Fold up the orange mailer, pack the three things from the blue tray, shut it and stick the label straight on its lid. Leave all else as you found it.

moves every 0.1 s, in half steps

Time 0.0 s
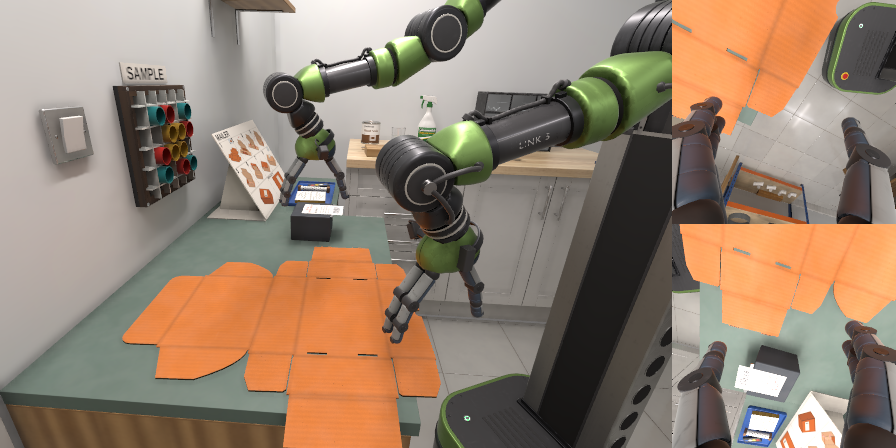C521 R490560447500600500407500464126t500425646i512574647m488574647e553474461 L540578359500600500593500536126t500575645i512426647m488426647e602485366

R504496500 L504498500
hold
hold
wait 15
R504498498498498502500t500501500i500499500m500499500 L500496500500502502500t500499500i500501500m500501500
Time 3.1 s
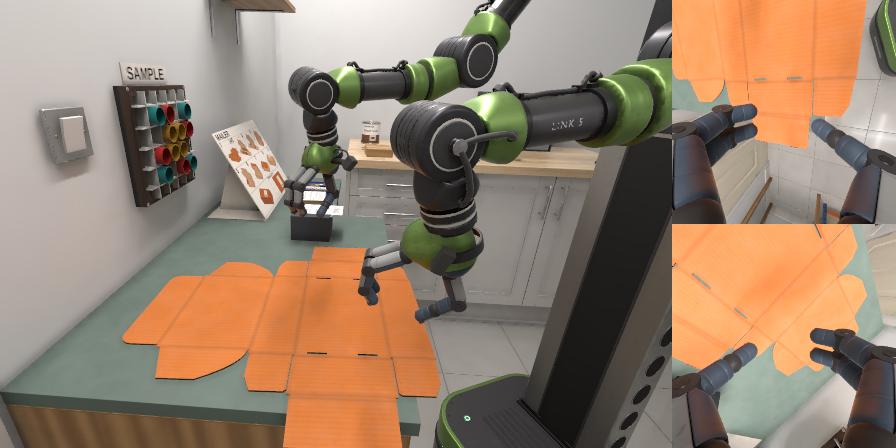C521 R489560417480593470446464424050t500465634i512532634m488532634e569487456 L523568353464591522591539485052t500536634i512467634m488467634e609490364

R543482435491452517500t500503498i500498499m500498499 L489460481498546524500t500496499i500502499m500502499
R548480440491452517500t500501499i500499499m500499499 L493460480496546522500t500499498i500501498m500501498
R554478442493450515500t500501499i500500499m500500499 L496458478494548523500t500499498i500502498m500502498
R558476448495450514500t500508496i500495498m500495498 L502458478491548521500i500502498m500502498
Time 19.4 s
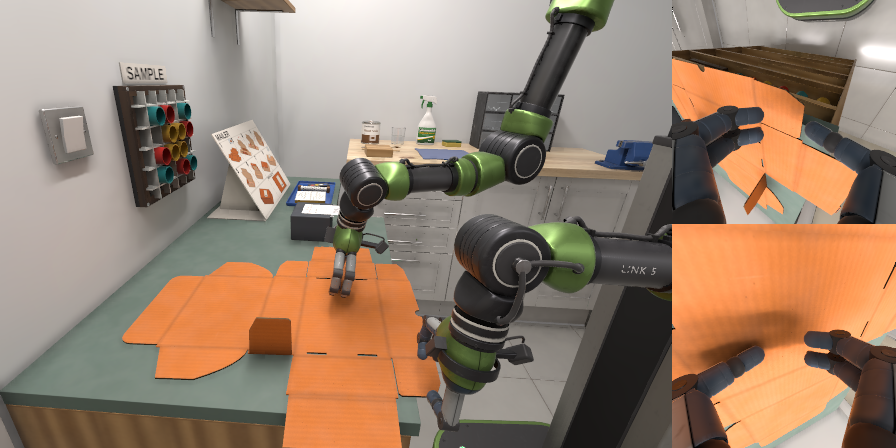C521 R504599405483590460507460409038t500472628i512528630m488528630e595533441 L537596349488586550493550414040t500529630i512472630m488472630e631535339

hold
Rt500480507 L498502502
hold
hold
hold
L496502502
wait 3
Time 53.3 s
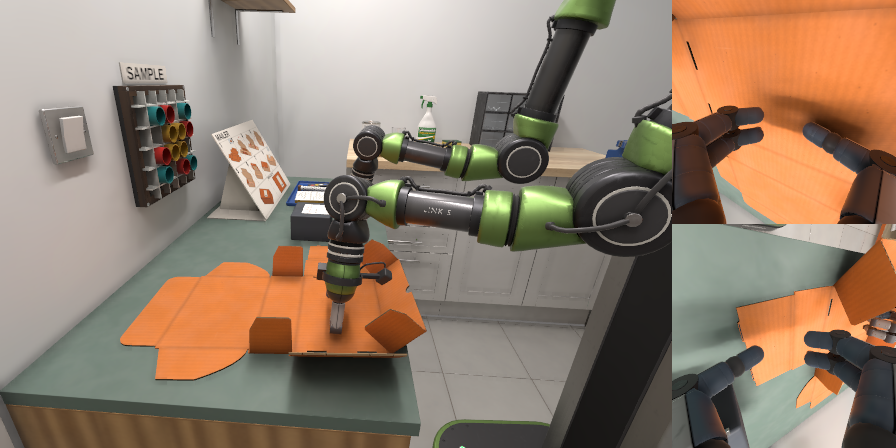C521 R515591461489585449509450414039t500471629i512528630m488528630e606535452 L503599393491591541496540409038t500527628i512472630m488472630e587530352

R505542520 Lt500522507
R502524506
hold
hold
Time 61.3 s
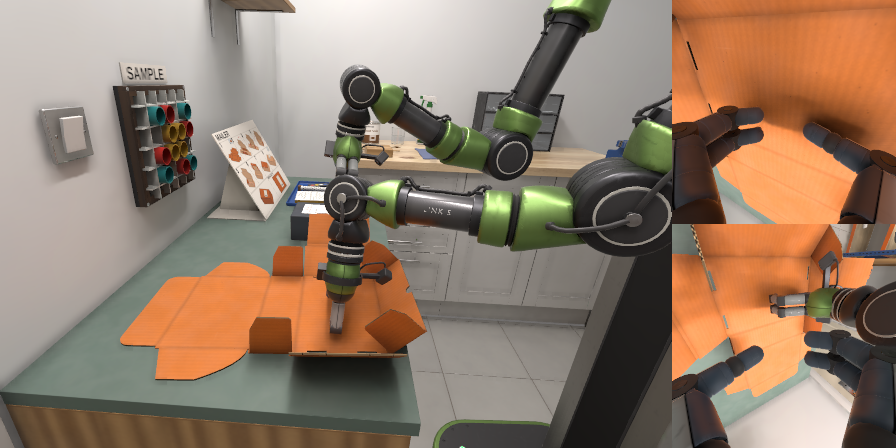C521 R501556417490582444510445417040t500471629i512528630m488528630e588531445 L503599393491591541496540409038t500527628i512472630m488472630e586530352

R363522492484498499500
R363526492484498501500
R365534492484498501500
R373546493484498501500
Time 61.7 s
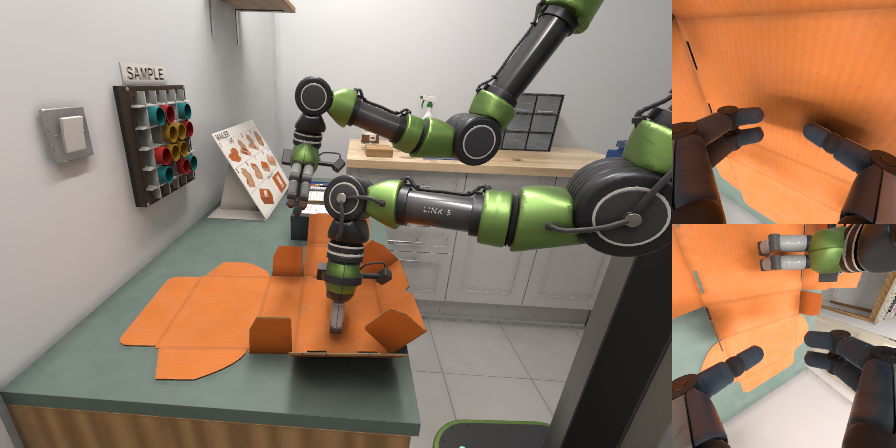C521 R482559416491578438510439422040t500471629i512528630m488528630e570523445 L503599393492591541496540409038t500527628i512472630m488472630e587530352

R399574495
R428602497
R452624499498502502500
R468630498
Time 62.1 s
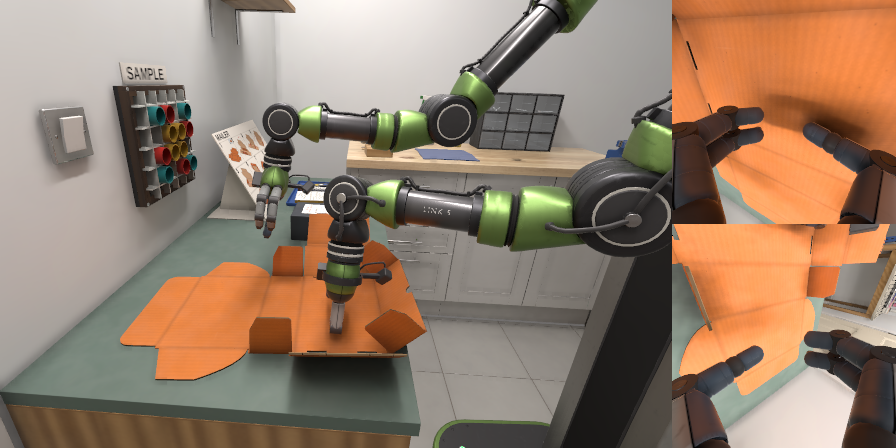C521 R466573415492574433511434426040t500471629i512528630m488528630e558514445 L503599393492591541496540409038t500527628i512472630m488472630e587530352

R482612499
R492584501
R498552500
hold
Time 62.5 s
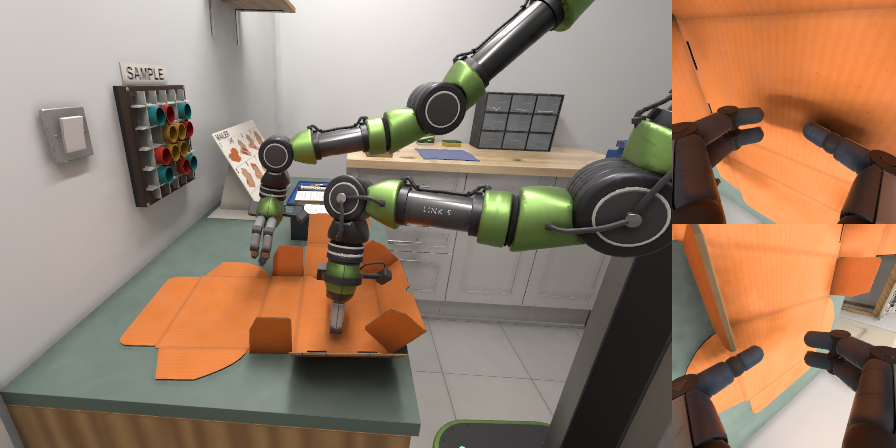C521 R464588415492573433511433426040t500471629i512528630m488528630e552509445 L503599393492591541496540409038t500527628i512472630m488472630e587530352

hold
hold
hold
hold
R510500497
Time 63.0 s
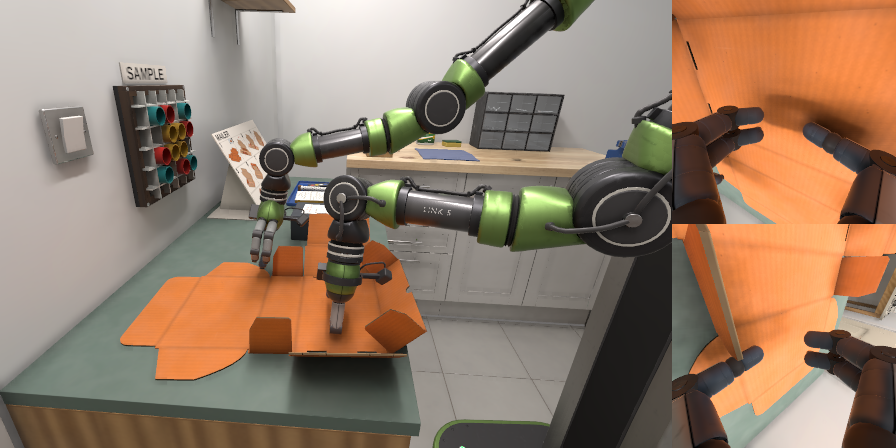C521 R463589415491574433511434426040t500471629i512528630m488528630e552509444 L503599393492591541496540409038t500527628i512472630m488472630e587530352

R522498496 Lt500521507
R532490496
R534480498
R538470497
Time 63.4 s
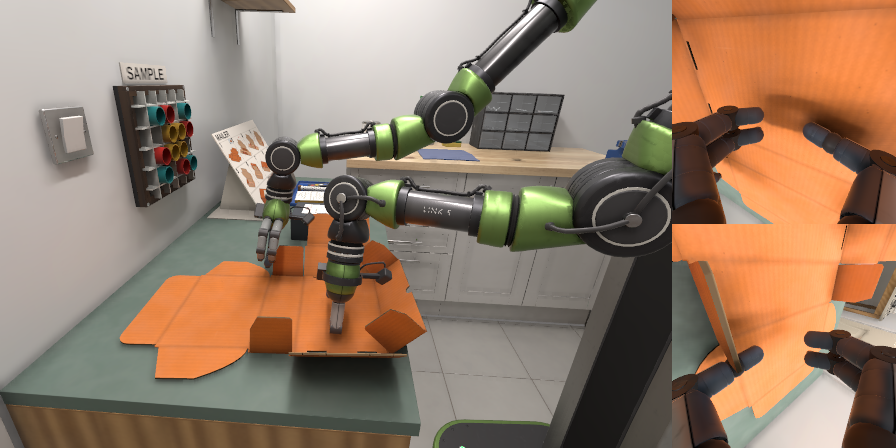C521 R467588414491574433511434426040t500471629i512528630m488528630e558514445 L503599393492591541496540409038t500527628i512472630m488472630e587530352

R544466497
R554466498
R564468497
R570474497
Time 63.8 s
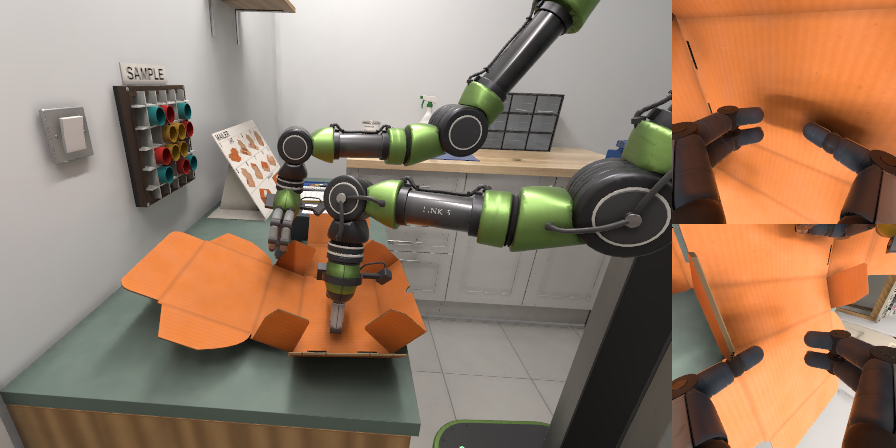C521 R474582414491574433512434426039t500471629i512528630m488528630e567521445 L503599393492591541496540409038t500527628i512472630m488472630e587530352

R574484497
R574494497t500499501
R572504497
R566512497
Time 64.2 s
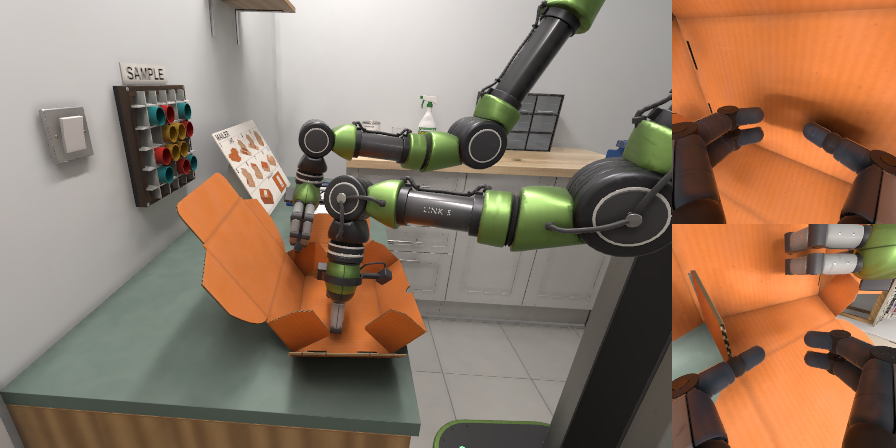C521 R484579414491574434512435425038t500473629i512528630m488528630e578527445 L503599393492591541496540409038t500527628i512472630m488472630e587530352

R560518498t500497502
R550522496t500496502
R542526497t500495502
R530526496
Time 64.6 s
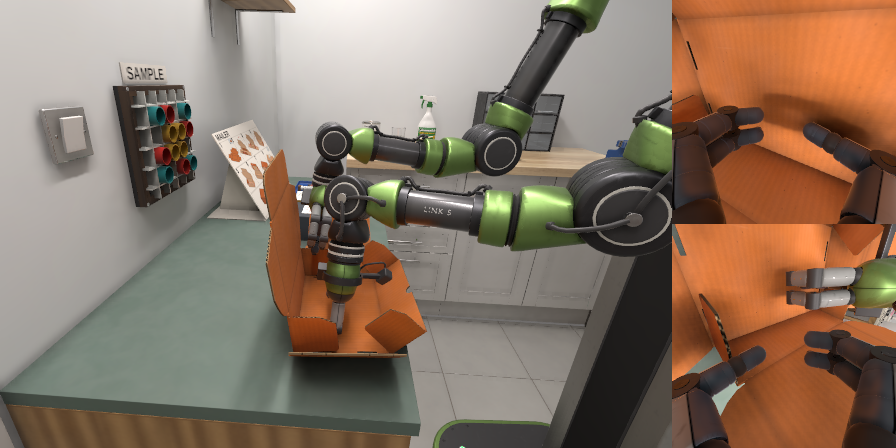C521 R493580414490575434512435425037t500473629i512528630m488528630e586530446 L503599393491591541496540409038t500527628i512472630m488472630e586530352

R518526497t500494502
R510522497
R504518498496500498500t500493503 Lt500521507
Rt500492503
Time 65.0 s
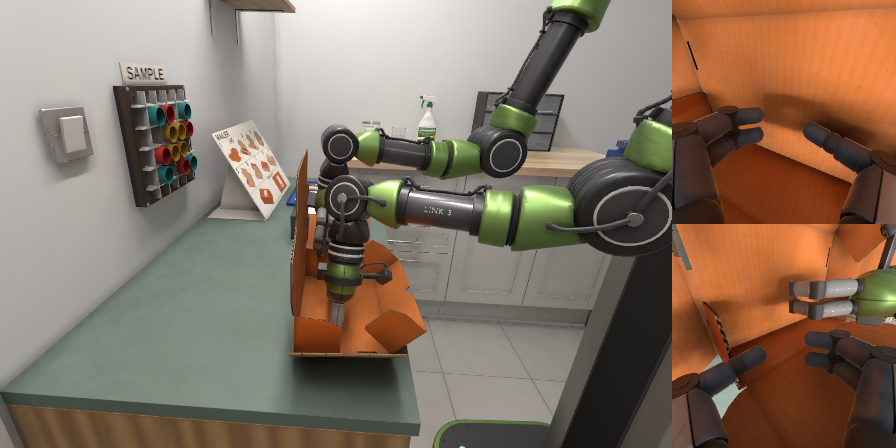C521 R495581414490575435512436424036t500474628i512528630m488528630e588531446 L503599393491591541496541409038t500527628i512472630m488472630e586530352

Rt500491503
Rt500490504
hold
Rt500490504 L508520497t500507506i500504500m500504500
Rt500489504 L506486498t500499503i500505500m500505500
L506444500504498498500t500498502
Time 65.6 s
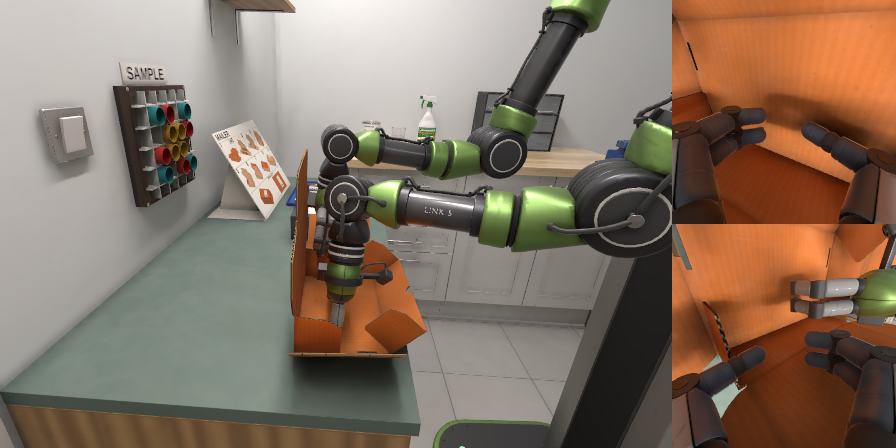C521 R495581414490575435512436424037t500473628i512528630m488528630e588531446 L504599392492591541496541409033t500526630i512476630m488476630e587530352

Rt500488504 L508404497500496500500t500496500i500505500m500505500
L512380493494494504500t500494499i500505500m500505500
Rt500487504 L529396480483494509500t500494499i500505500m500505500
L544420467473492514500t500495500i500505500m500505500
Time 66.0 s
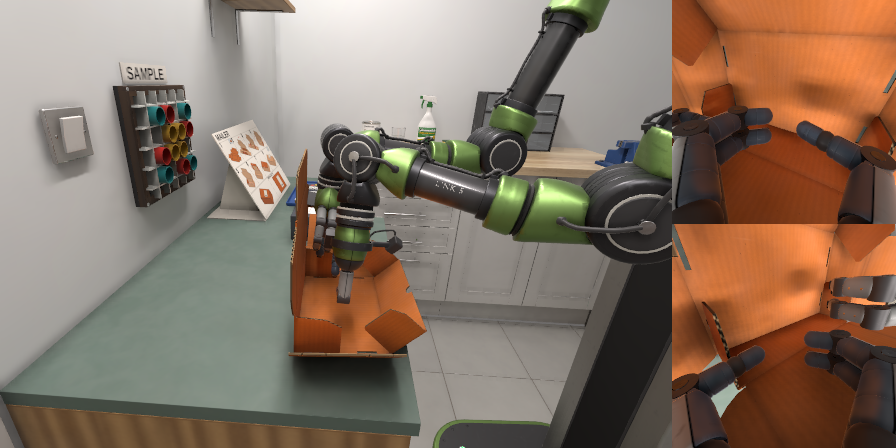C521 R495581414490575435511436424038t500472629i512528630m488528630e588531446 L506583390488592536498536407022t500520629i512481630m488481630e590531351

Rt500487504 L555444458465492517500t500495500i500505500m500505500
L561460454459490517500t500495500i500505500m500505500
L563468453457490519500t500495500i500505500m500505500
Rt500488504 L563472451457492519500t500495500i500505500m500505500
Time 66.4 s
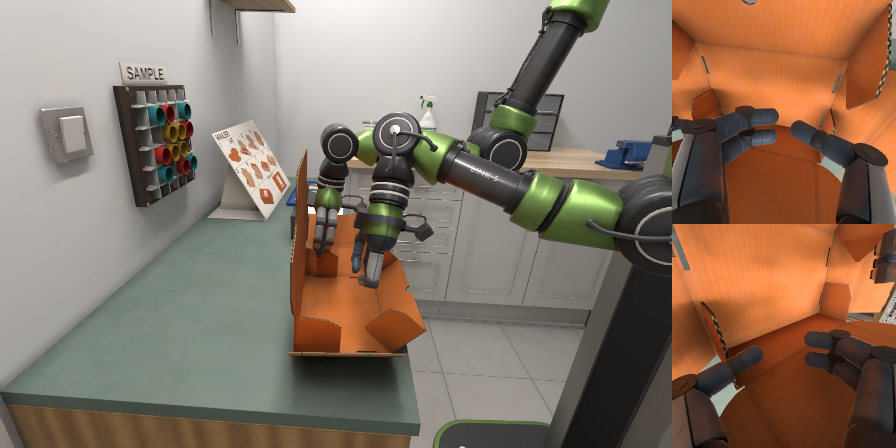C521 R495581414490576435511436424040t500471629i512528630m488528630e588531446 L514577384479596518500519402012t500515629i512486630m488486630e599534349

R504520500 L567474449460494523500t500495500i500505500m500505500
L572476443462496525500t500495500i500505500m500505500
Rt500488504 L581486434469498520500t500495500i500505500m500505500
L589498425479498514500t500495500i500505500m500505500
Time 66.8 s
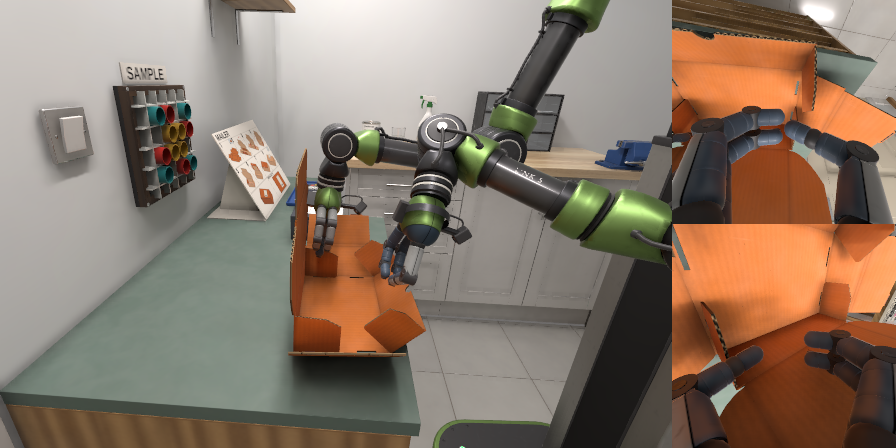C521 R495581414490576435512436424040t500471629i512528630m488528630e588531446 L527573373466594496501496400000t500508629i512493631m488493631e611536344

L585522424488496503500t500499500i500501500m500501500
L573544431492494497500t500495497i500504498m500504498
L547556451496494494500t500490493i500508495m500508495
L522556472t500487490i500511493m500511493
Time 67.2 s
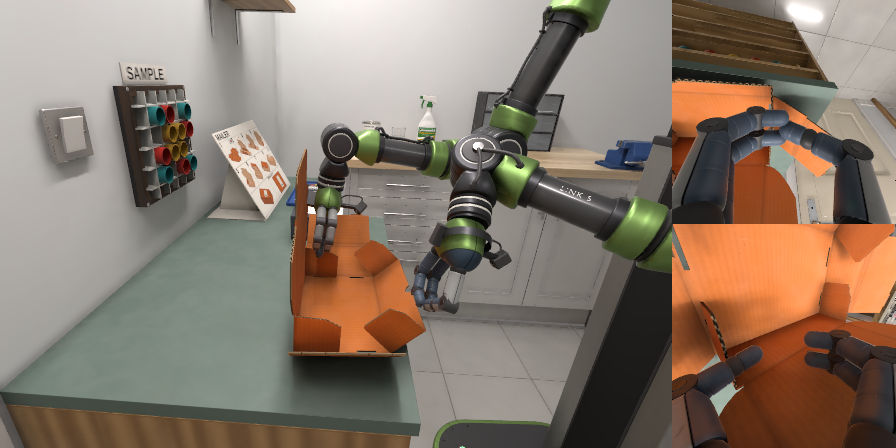C521 R495581414490576435512436424041t500470630i512528630m488528630e588531446 L537578364466594492504492400000t500504627i512496629m488496629e623536335

L505542490t500490493i500508495m500508495
Rt500490504 Lt500495497i500504498m500504498
Lt500500501i500501501m500501501
Lt500503502i500498502m500498502
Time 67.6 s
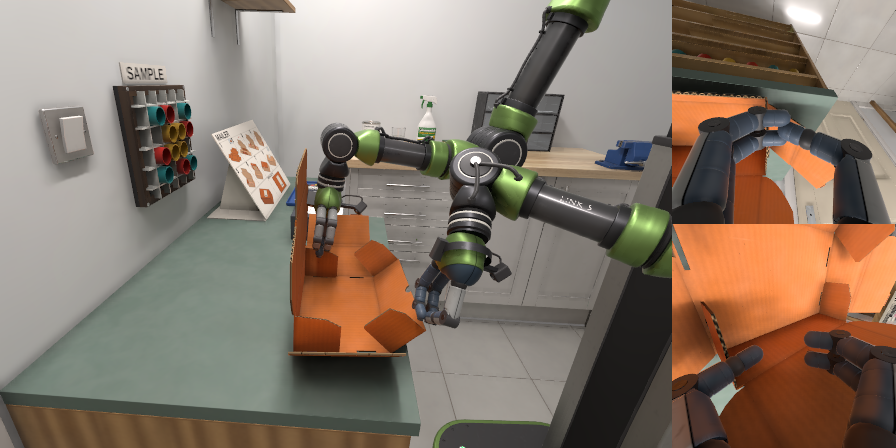C521 R495581414490576436512437424040t500470630i512528630m488528630e588531446 L538583362467594491504492400000t500503627i512497629m488497629e624536334

hold
Rt500490503
L498502500
L490508501
L482512501t500499500
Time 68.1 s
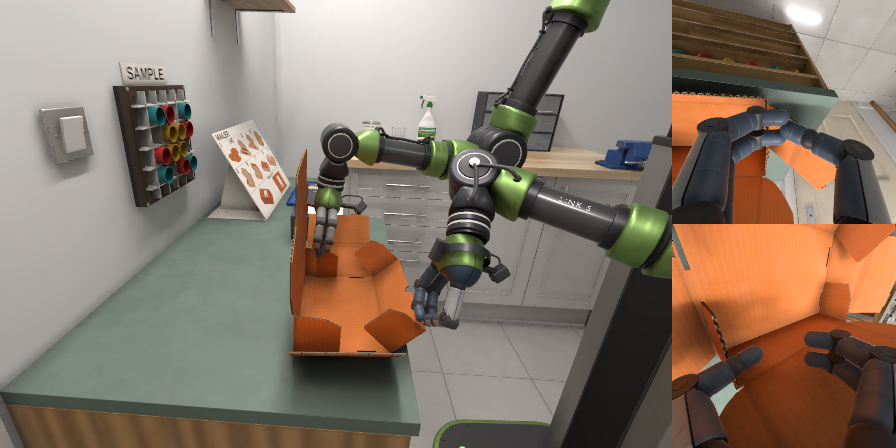C521 R495581414490576436512437424040t500470630i512528630m488528630e588531446 L537583362468594491505492400000t500505628i512496630m488496630e624536334

L472510502500500496500i500501500m500501500
L466502502499500492500
L462496503499500490500
Rt500491503 L456492501499500488500
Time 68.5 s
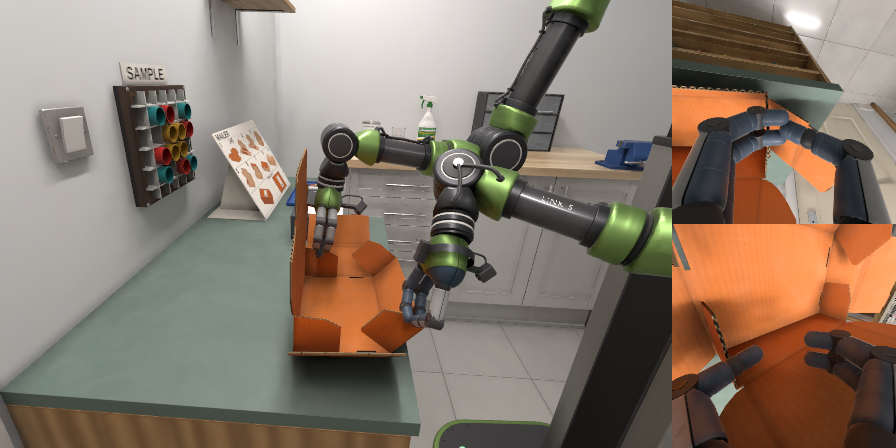C521 R495581414490576436512437424040t500470630i512528630m488528630e588531446 L532584362471595491504492400000t500505628i512496630m488497630e620536337

L438492500499500482500
L416492500500500478500
L406496501500500472500
Rt500491502 L410502500500500472500
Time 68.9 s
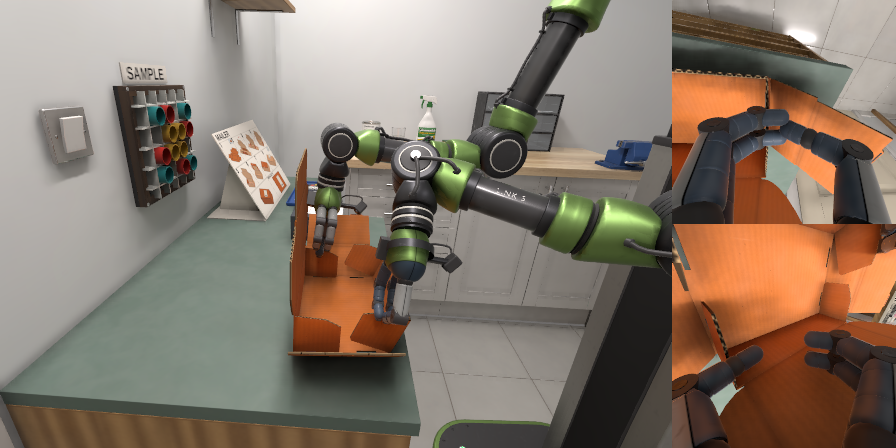C521 R495581414490576435512437424040t500471630i512528630m488528630e588531446 L520583362483598491503491400000t500505628i512497630m488496630e608536344

L438504498500500478500
L466504498t500499500
L486502499
hold
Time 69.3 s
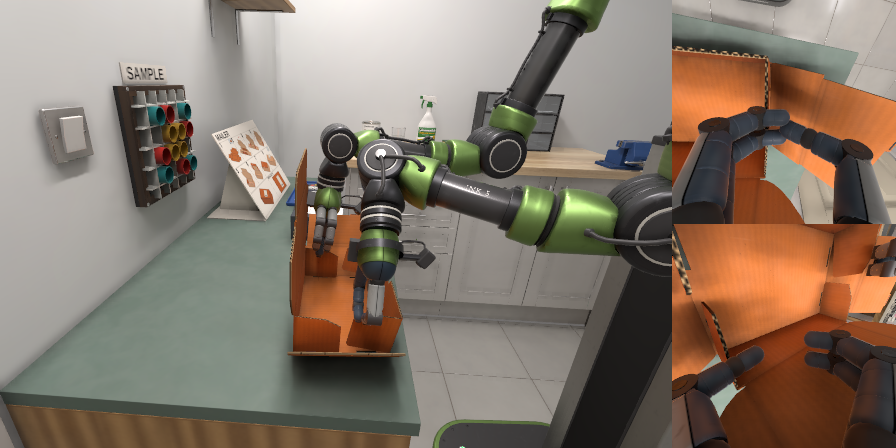C521 R495581414490576435511436424039t500471629i512528630m488528630e588531446 L514583362491599491502492400000t500505628i512497630m488496630e597534348

hold
Rt500490504
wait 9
Rt500489504
hold
hold
hold
hold
Rt500490504
hold
hold
L486506501500500496500
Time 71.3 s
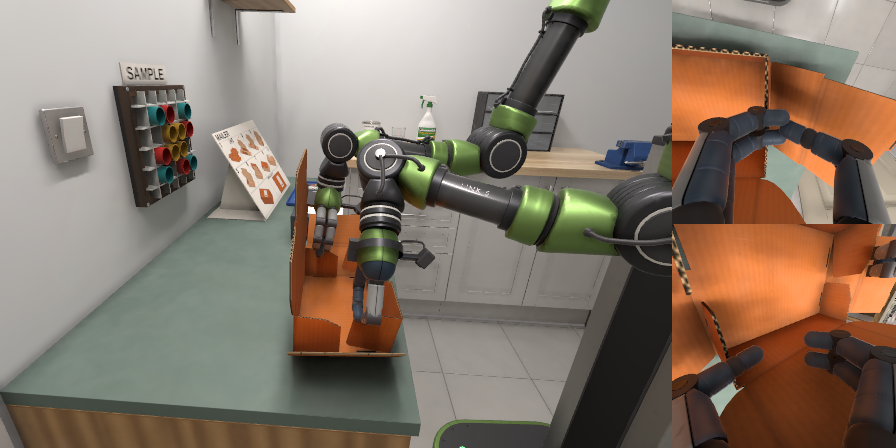C521 R495581414490576435512436424040t500471629i512528630m488528630e588531446 L514583362491599491502492400000t500505628i512497630m488496630e597534348

L468512500499500490500
L456518501499498484500
Rt500490504 L454524501499498484500
L464526501499500488500
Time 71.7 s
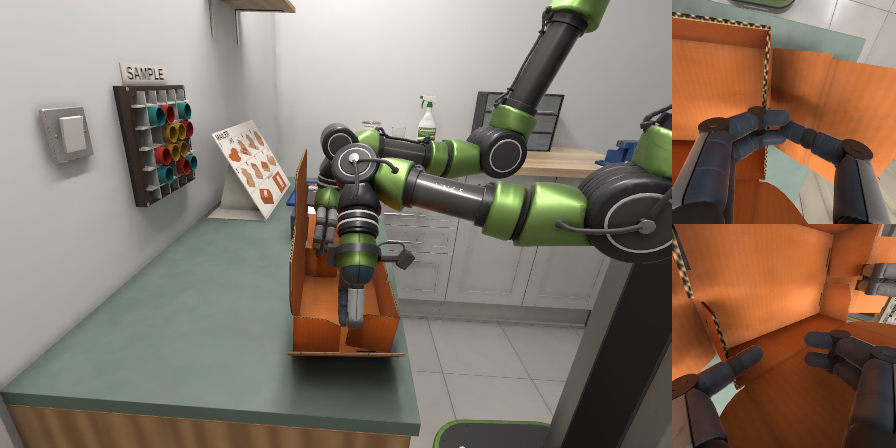C521 R495581414490576436512437424040t500471630i512528630m488528630e588531446 L508586362498600491502491400000t500505628i512497630m488496630e589531351

L476526502
L486522501
L494520500
L500518498
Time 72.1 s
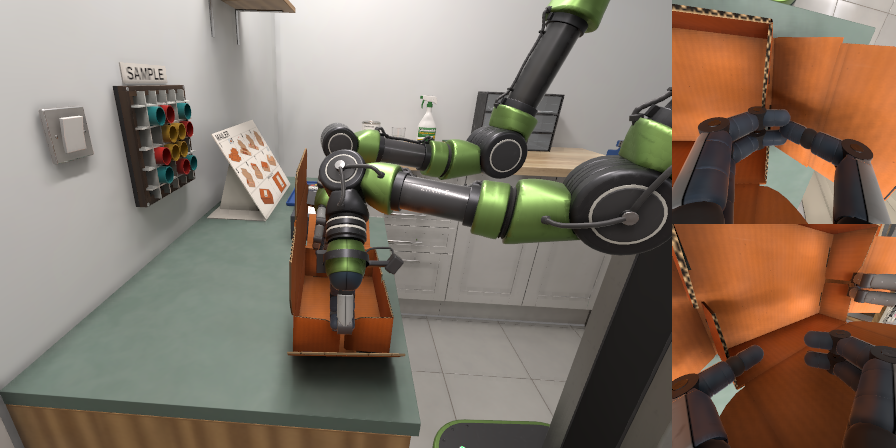C521 R495581414490576435512436424040t500471630i512528630m488528630e588531446 L506588362500600491502491400000t500505628i512497629m488497629e585529352

hold
L500516498
Rt500490503
hold
L500516498498500498500m500500501
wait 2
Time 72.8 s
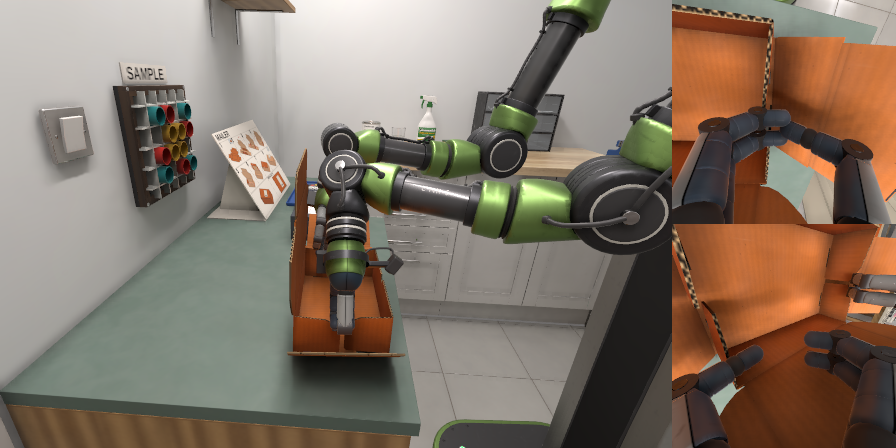C521 R495581414490576435512436424040t500471630i512528630m488528630e588531446 L506588363500600492502492400000t500505628i512497629m488497629e585529352

R504504498t500489502i500502500m500502500 Li500499501m500499501
R504482498t500480507i500509506m500509506
R506442502t500478507 Lt500500499
R511406511t500482506 Lt500500499
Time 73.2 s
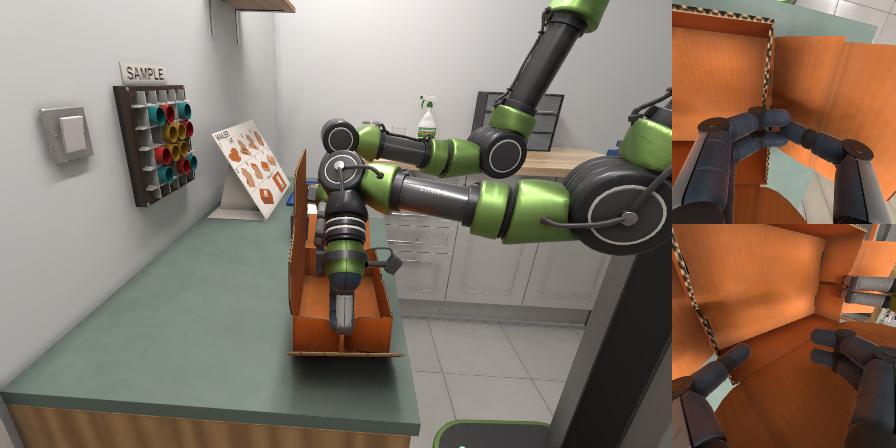C521 R495576414491575434511435425066t500453637i512535636m488535636e588531446 L506588363500600492502492400000t500505628i512497629m488498627e585529352

R527396536t500496502 L502514496t500500501
R549408565494500498500t500509499 Lt500500501m500498503
R569434589t500513498
R578452605494500498500 Li500499501
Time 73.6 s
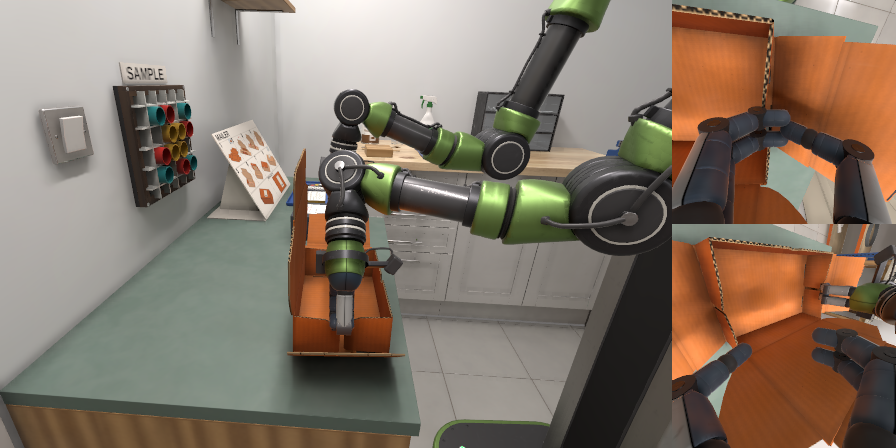C521 R501563423490573433511433426062t500457637i512536636m488536636e592533448 L506588363500600492501492400000t500505628i512497629m488498627e585529352

R578468615t500505499
R571478623496498500500
R555492630
R536506636
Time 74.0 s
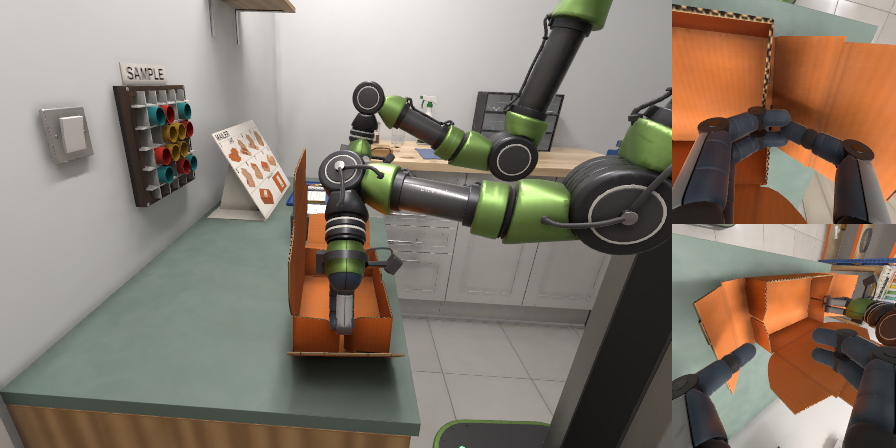C521 R513559444491571431511431428057t500462636i512536636m488536636e600534452 L506588363500600492502492400000t500505628i512497629m488498627e585529352

R520522637 Lm500498503
R511540632
R506570606
R503594572
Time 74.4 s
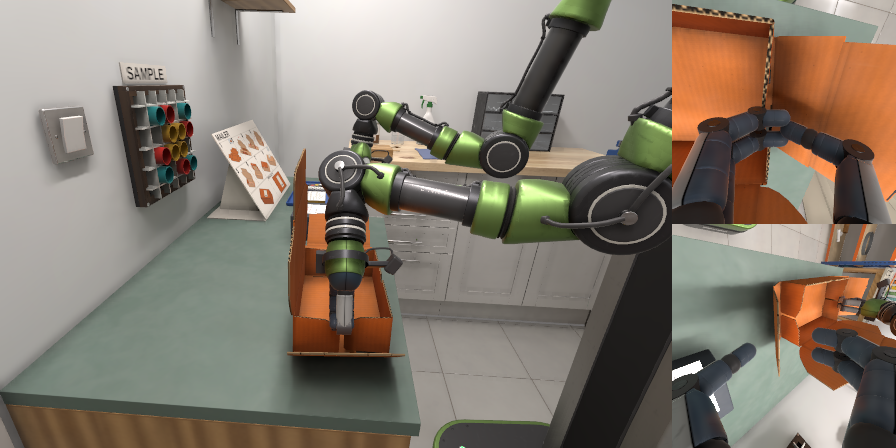C521 R515566464491571430511431429057t500462636i512536636m488536636e599534457 L506588363500600492502492400000t500505628i512497629m488498627e585529352

R503582538 Lm500497503
R503552516 Lt500501500
R502522504502502500500
hold
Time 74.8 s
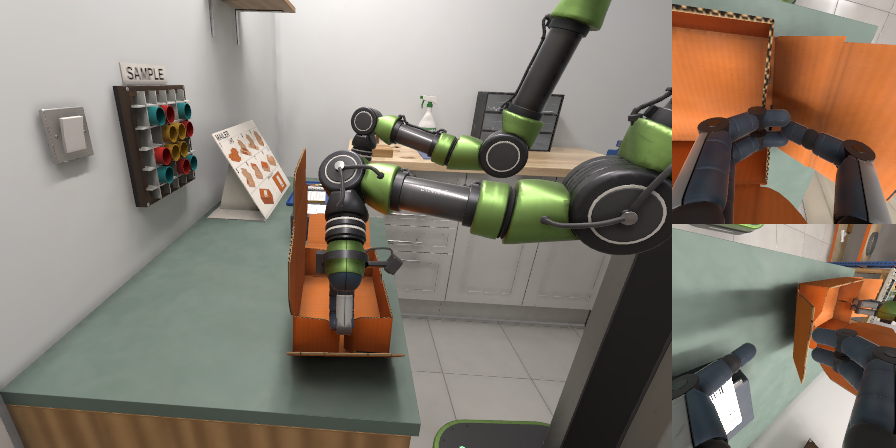C521 R515575468491571430511431428057t500462636i512536636m488536636e599534458 L506588363500600492502492400000t500506628i512497629m488498627e585529352

hold
R500500498
R500504498
R500530498
R500558496
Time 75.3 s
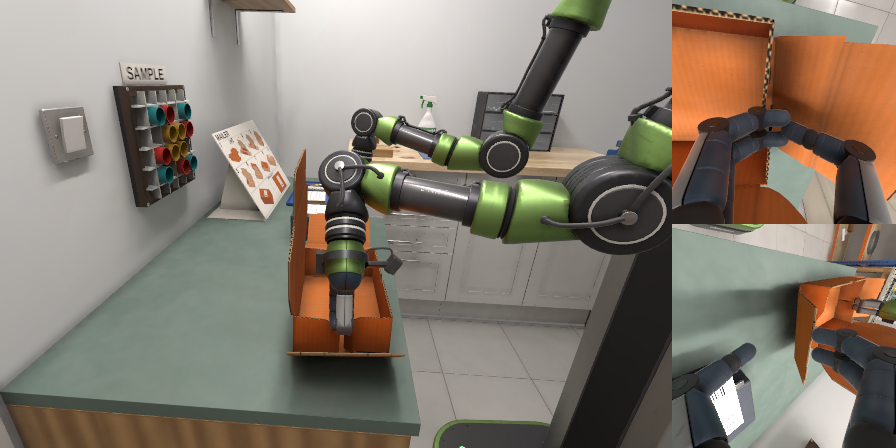C521 R515576468491571431511431428057t500462636i512536636m488536636e599534458 L506588363500600492502492400000t500506628i512497629m488498627e585529352

R498568478502500500500
R499556454504500500500 Li500500501
R496516422498500500500
R493476398492498501500
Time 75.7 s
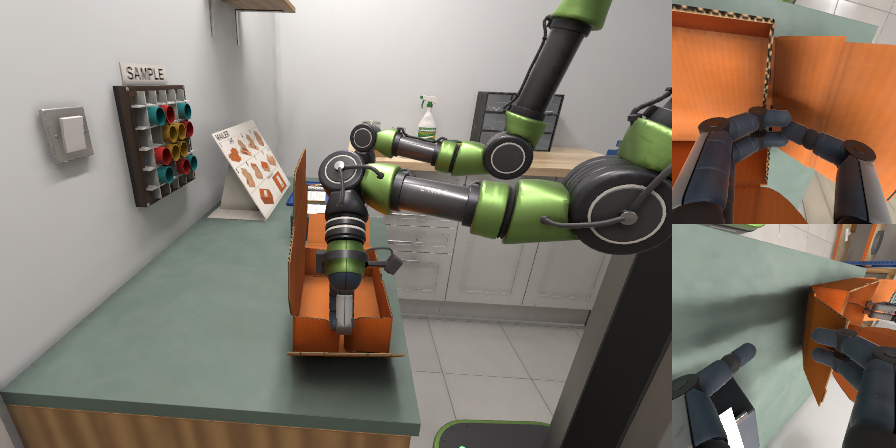C521 R515585462491572431511432428057t500462636i512536636m488536636e601535456 L506588363500600492502492400000t500506628i512498629m488498627e585529352

R492464390488498501500
R494470392488498501500
R498480392494500500500
R500486392502500500500
